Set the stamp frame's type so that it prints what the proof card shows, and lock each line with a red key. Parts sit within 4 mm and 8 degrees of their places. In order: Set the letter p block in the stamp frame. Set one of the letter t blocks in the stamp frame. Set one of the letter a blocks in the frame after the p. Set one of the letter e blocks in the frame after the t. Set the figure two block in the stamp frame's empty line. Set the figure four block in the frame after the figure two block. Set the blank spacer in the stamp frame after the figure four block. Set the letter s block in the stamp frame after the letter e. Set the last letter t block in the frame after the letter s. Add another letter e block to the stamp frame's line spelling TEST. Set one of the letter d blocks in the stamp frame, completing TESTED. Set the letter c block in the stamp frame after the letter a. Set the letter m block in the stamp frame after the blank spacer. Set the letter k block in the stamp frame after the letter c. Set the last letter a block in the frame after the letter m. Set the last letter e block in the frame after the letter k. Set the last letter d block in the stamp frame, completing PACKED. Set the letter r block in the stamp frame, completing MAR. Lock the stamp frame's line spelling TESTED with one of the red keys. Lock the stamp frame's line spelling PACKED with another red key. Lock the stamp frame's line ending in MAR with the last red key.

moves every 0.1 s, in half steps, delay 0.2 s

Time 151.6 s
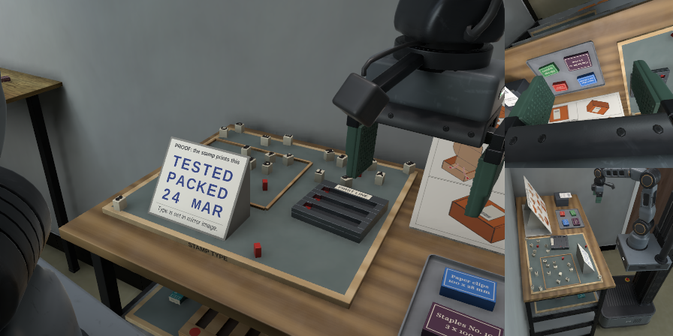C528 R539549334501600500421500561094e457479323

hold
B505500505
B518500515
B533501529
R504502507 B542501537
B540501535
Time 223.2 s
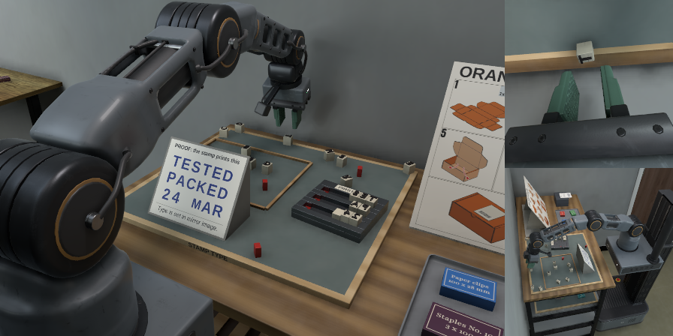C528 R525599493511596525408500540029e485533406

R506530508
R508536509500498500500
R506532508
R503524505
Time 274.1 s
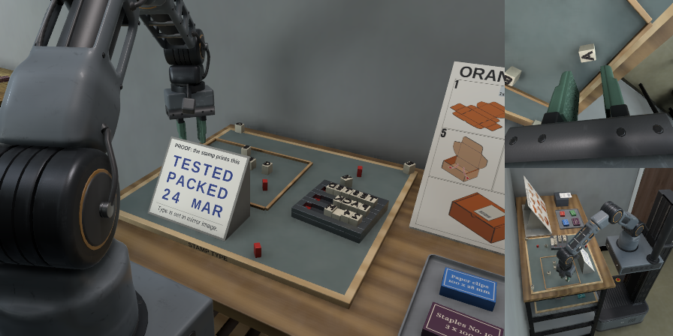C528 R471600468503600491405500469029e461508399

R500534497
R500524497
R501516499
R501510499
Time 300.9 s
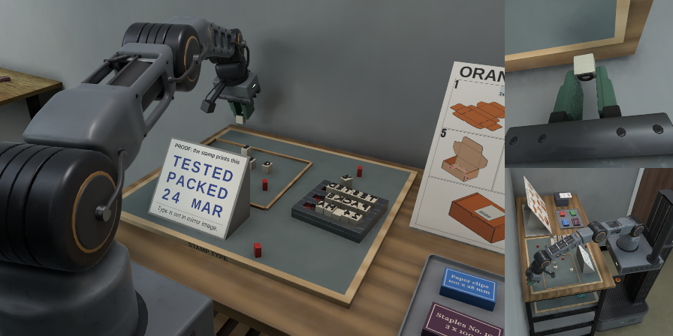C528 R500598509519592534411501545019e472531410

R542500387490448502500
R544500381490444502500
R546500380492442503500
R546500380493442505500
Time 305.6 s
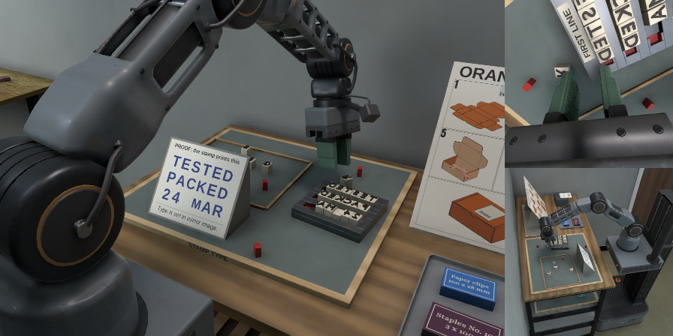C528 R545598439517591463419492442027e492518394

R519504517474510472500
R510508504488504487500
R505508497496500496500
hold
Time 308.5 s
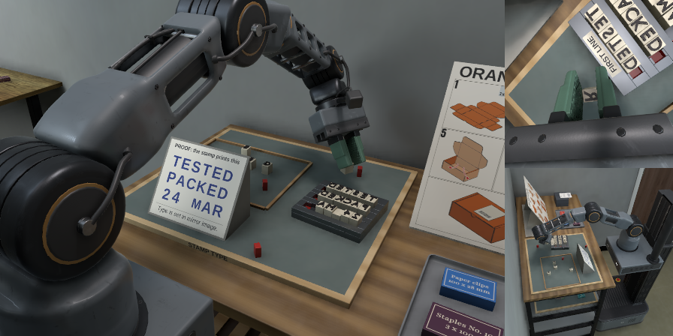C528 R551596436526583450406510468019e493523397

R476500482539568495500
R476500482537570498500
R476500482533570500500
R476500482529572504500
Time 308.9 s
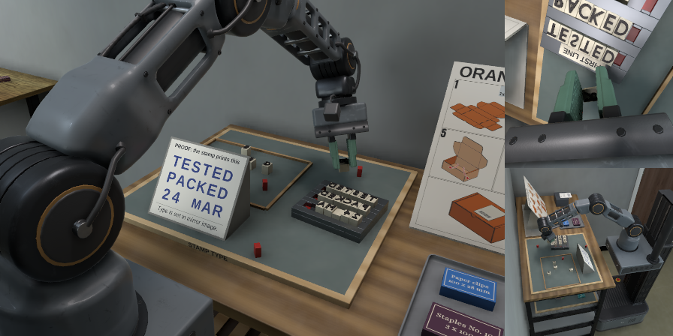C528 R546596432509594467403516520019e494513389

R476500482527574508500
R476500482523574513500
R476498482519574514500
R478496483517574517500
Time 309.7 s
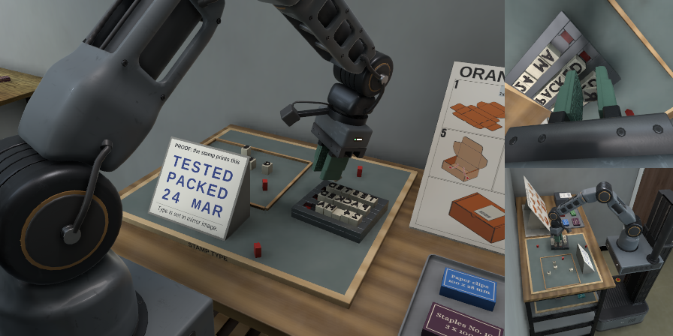C528 R535596424474596507476487596019e495501375

R478494480501568535500
R478494483497566540500
R478496483497562543500
R482500484495550539500
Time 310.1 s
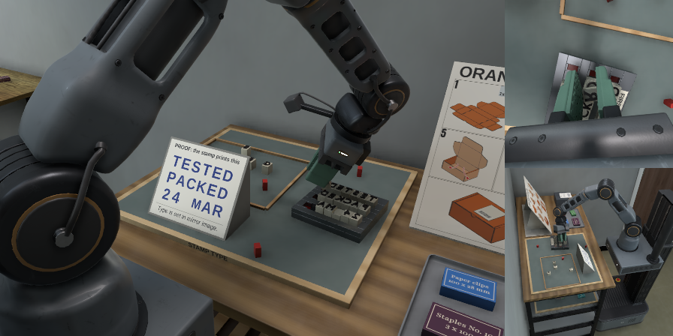C528 R530595420458587526531487594019e497500369

R487502488495538530500
R491508495495520517500
R496512496499508507500
hold
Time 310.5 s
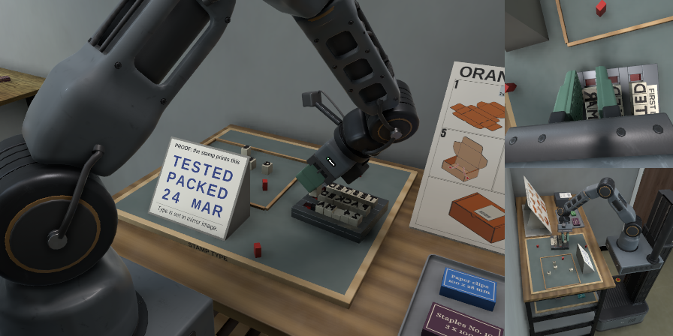C528 R527596418448577537559500581019e500500367

R500502500
hold
hold
R501510501
R503520500
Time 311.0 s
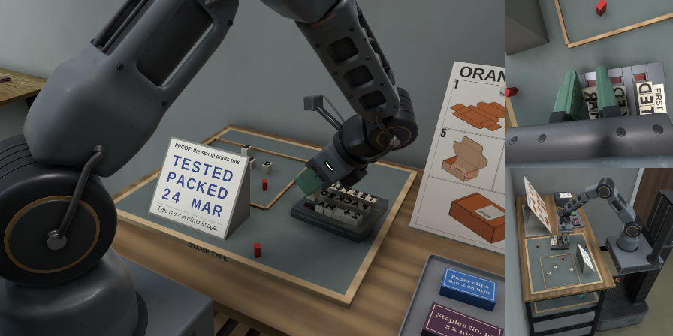C528 R527597418448577538559500581019e500501367

R504522498
R504516496
R503514497
R501514499
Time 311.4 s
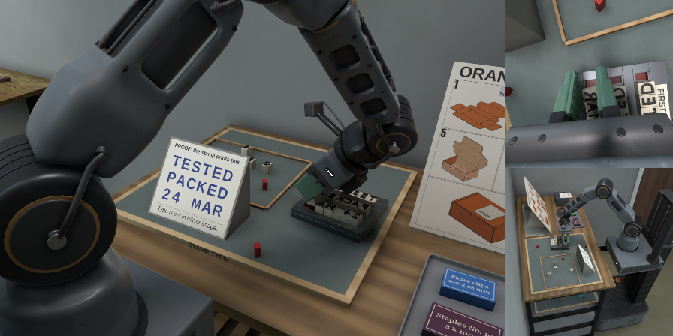C528 R528600418448577538559500581019e502503368

R500514500
R500512500
hold
hold
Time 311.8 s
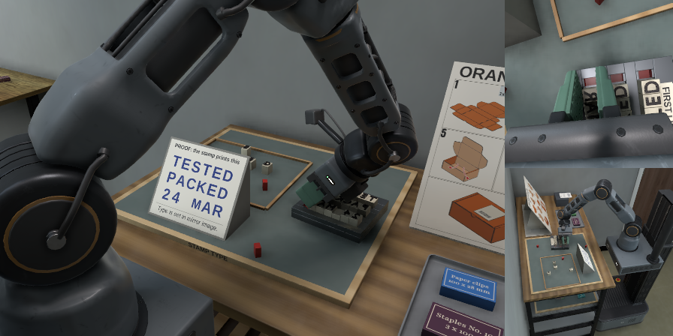C528 R528603417448577538559500581019e504505368

R500502500500500500510
R500502500500500500505
hold
hold
R500498500500500500495
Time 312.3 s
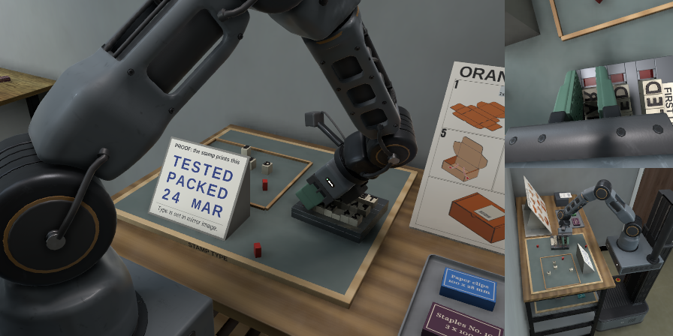C528 R528604417448577538559500581023e504505368

R500486500
R499474499499498499500
R488466489499492489500
R476466476500484479500
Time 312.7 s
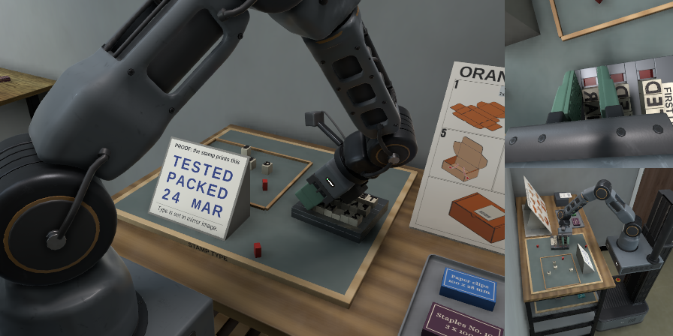C528 R528602417448577538559500581022e502503368

R459478456499470465500
R445496438496458453500
R436504430491450449500
R435504429489446450500
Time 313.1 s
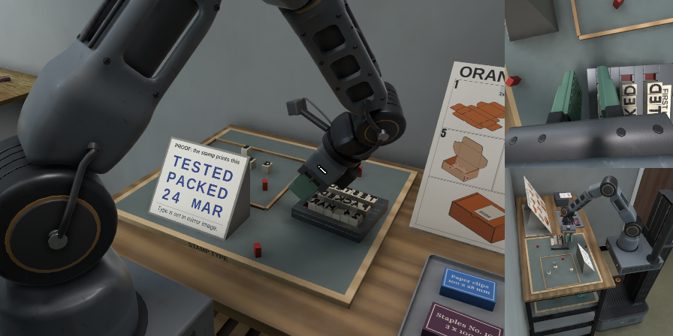C528 R522597410459586530544490589022e490492363

R436502427484444451500
R439502430482444454500
R451504443482454466500
R465506461486468477500
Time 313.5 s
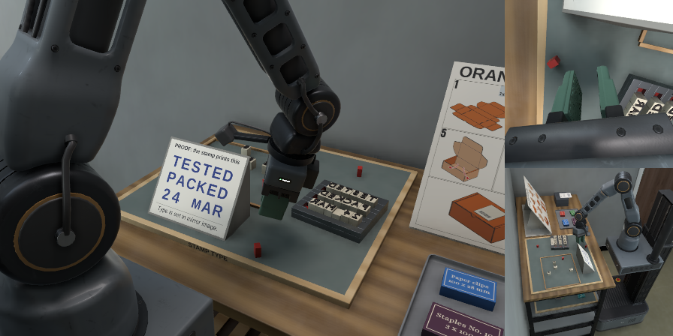C528 R508598395486599510502490599022e472482355

R482508478491482489500
R492508491
hold
R500504500500500500500
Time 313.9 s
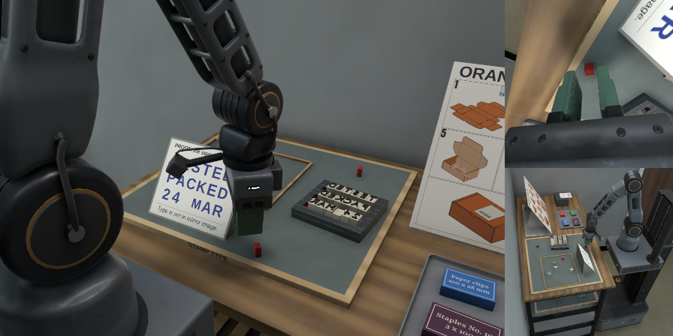C528 R501599388500600500480500598022e467481352

hold
R500500500
R500502500
R500516500500504500500
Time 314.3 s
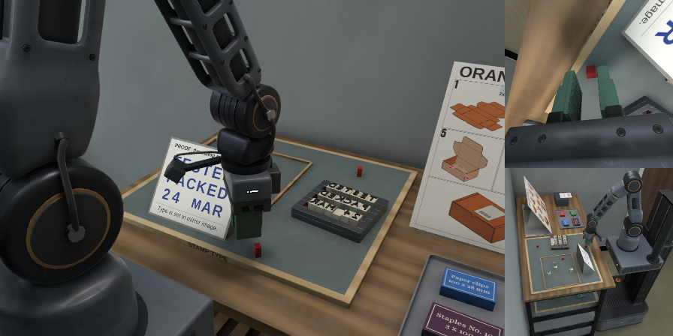C528 R501600388500600500480500598022e467481353

R501532501500506500500
R501536501500506500500
R501532501500504500500
R500524500
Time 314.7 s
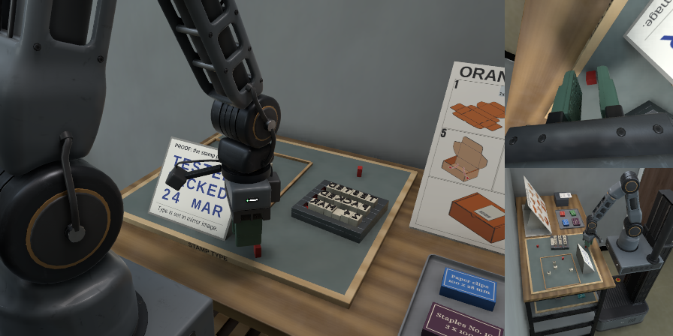C528 R501605388500600500483500599022e471483357

R500518500
hold
hold
hold
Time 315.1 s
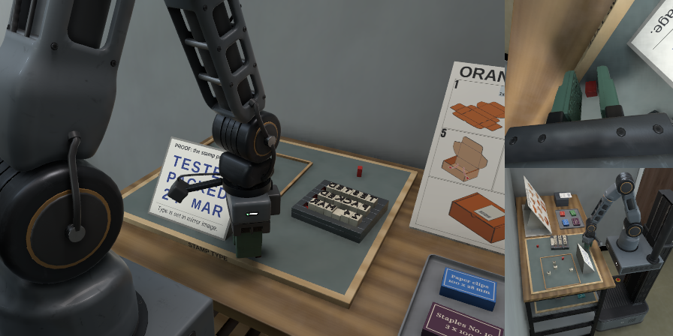C528 R501609388500600500484500599022e474484360

R500500500500500500486
R500502500
hold
hold
hold
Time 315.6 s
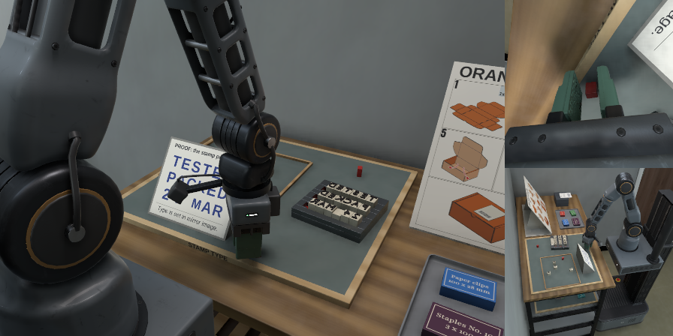C528 R501609388500600500484500599022e474484360

hold
hold
hold
R500500500500500500495
R500500500500500500504
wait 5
R500482500
R503464503500502500500
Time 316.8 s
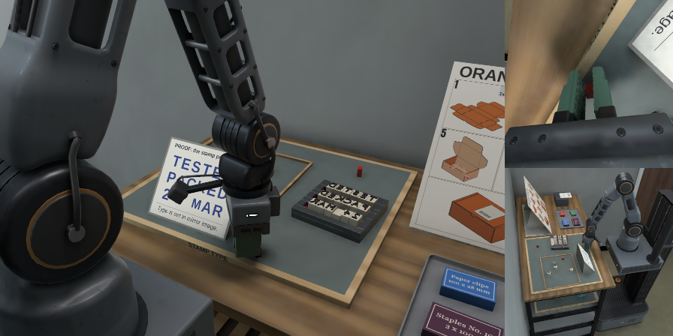C528 R501609388500600500484500599013e474484360

R514452520500510500500
R531450544500522500500
R552468571499534501500
R567488590500544500500
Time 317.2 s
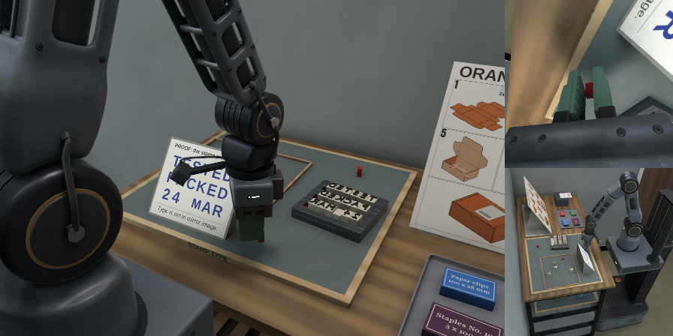C528 R505600392500600500492500600013e470482356

R577500603499552499500
R577500606499552499500
R577500606501552499500
R575500602501552499500
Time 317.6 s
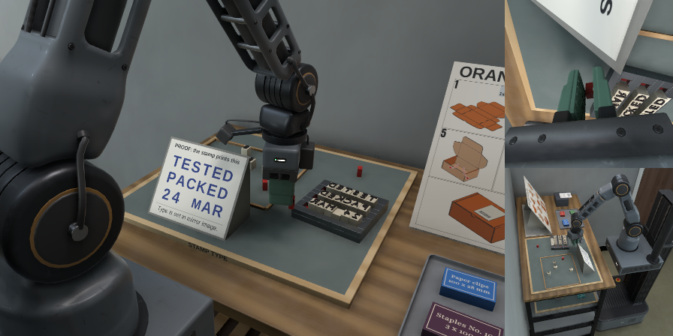C528 R520598413500600499528501596013e480489369

R564502587501544499500
R548506567501532499500
R528510538501518499500
R512512516501508499500
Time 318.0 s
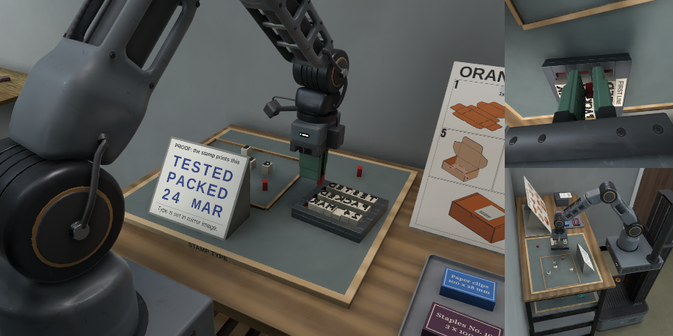C528 R533599431500600499557501582013e488500379

R503508503
hold
R500500500
hold
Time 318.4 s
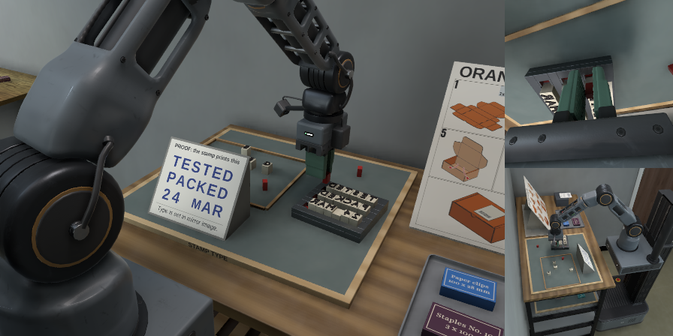C528 R535600433500600500560500580013e490502381

R500502500
R499508499
R497514497
R500516497
R501514499
R501514499
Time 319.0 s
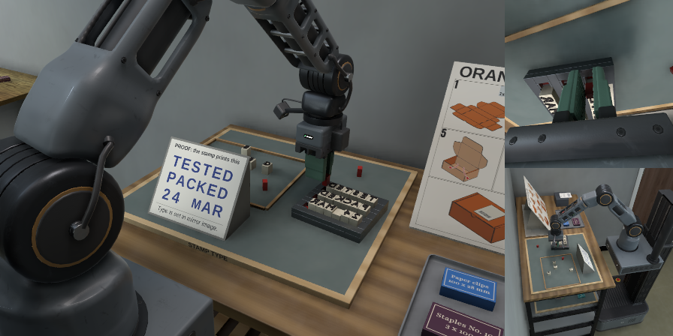C528 R535602433500600500560500580013e490503382

R501514499
R501514499
R500512500
hold
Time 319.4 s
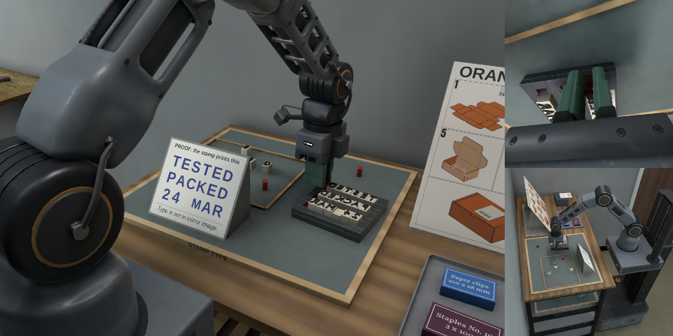C528 R535605433500600500559500580013e491504382

hold
hold
R500500500500500500510
R500500500500500500506
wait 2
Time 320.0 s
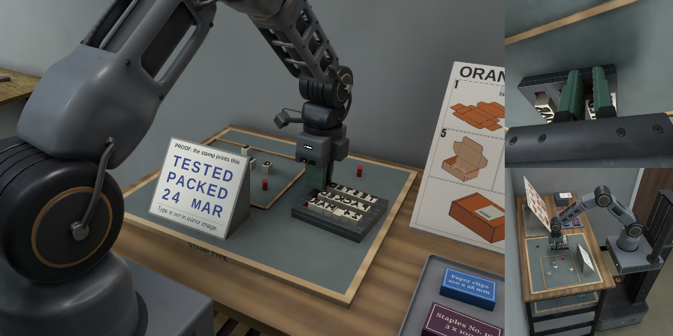C528 R535606433501600499560500580013e491504383

R500498500
R501484501
R504470504500498500504
R520464520500488500500
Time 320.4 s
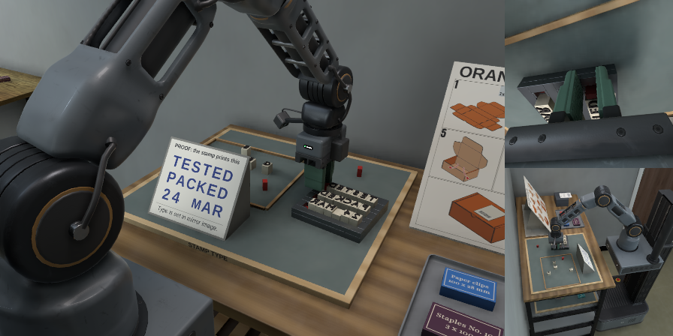C528 R535606433500600499560500580019e491504382

R539468540500478503500
R563480564500466503500
R577492579500458500500
R571500574500462500500
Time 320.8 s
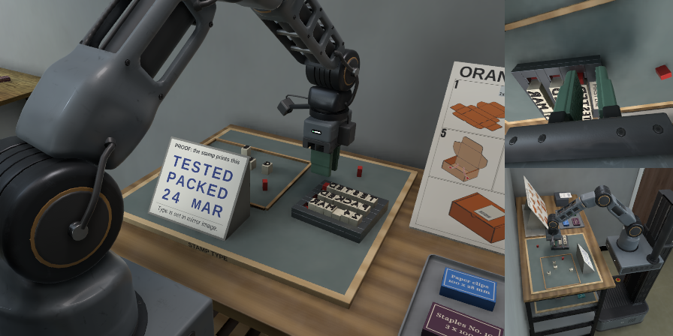C528 R541599439500600500550501587021e494509385

R556504558503470500500
R533508532503482500500
R515510513
hold
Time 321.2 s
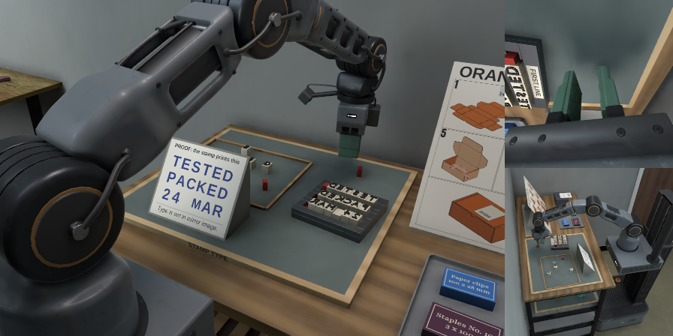C528 R555598453499600500526500597023e501526392

hold
hold
R500518500
R501534499
